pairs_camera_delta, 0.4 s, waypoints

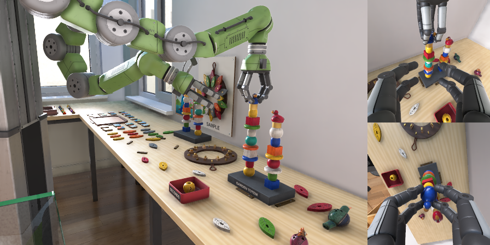R 239 -79 934, -1 98 21, 97 -4 25, 18, tips 18 -16 145, 18 18 146, -18 12 144, -18 -15 145. L 99 -77 938, 86 50 9, -3 22 -98, 42, tips 18 29 146, 18 -29 147, -18 -29 146, -18 29 146. Base. Camera 1191, 1 -98 -22

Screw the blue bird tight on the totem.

R: position x=+0 y=-1 z=-1 rotation rx=-0.2 ry=+32.5 rz=+7.0 grip=-1 thumb thumb_x=+0 thumb_y=-1 thumb_z=+0 index index_x=+0 index_y=+1 index_z=+0 middle middle_x=+0 middle_y=+1 middle_z=+0 ring ring_x=+0 ring_y=-1 ring_z=+0 | L: position x=+0 y=-1 z=+0 grip=+1 thumb thumb_x=+0 thumb_y=+0 thumb_z=+0 index index_x=+0 index_y=+0 index_z=-1 middle middle_x=+0 middle_y=+0 middle_z=+0 ring ring_x=+0 ring_y=+0 ring_z=+0 | base forward=+0 left=+0 turn_left=+0.0
